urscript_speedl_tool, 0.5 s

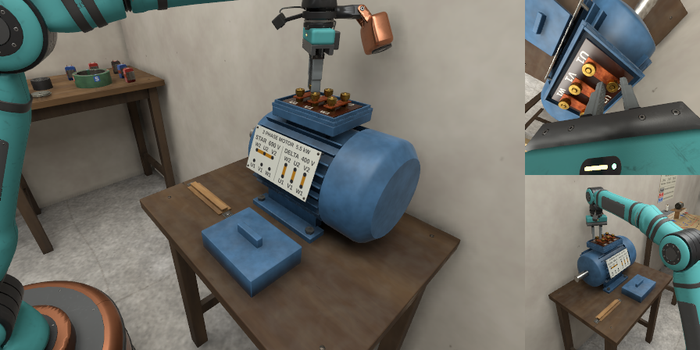R 119 178 701, 0 100 0, -5 0 100, 28. Base. Camera 489, -1 52 86, 100 1 0

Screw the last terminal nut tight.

speedl(in_tool([-0.001, 0.000, 0.001, 0.00, 0.00, 1.91]), a=5)
rq_move(255)
set_base([0.000, 0.000, 0.000])
